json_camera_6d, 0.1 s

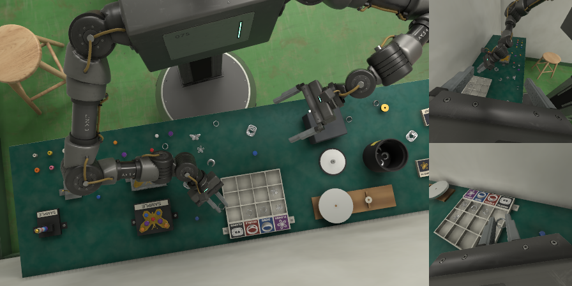R 22 215 1250, 55 68 50, -75 66 -7, 21. L 196 -65 1001, -82 41 40, -30 -90 32, 110. Base. Camera 1354, 0 -11 -99
{"right": {"position": [0.022, 0.215, 1.250], "rotation": [0.375, 0.333, -0.865, -0.749, 0.658, -0.072], "gripper": 0.021}, "left": {"position": [0.196, -0.065, 1.001], "rotation": [-0.490, -0.146, -0.860, -0.296, -0.900, 0.321], "gripper": 0.110}, "base": [0.000, 0.000, 0.000]}

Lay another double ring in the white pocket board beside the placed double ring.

{"right": {"position": [0.079, 0.199, 1.261], "rotation": [0.427, 0.280, -0.860, -0.656, 0.750, -0.082], "gripper": 0.017}, "left": {"position": [0.196, -0.065, 1.001], "rotation": [-0.489, -0.146, -0.860, -0.296, -0.900, 0.321], "gripper": 0.110}, "base": [0.000, 0.000, 0.000]}
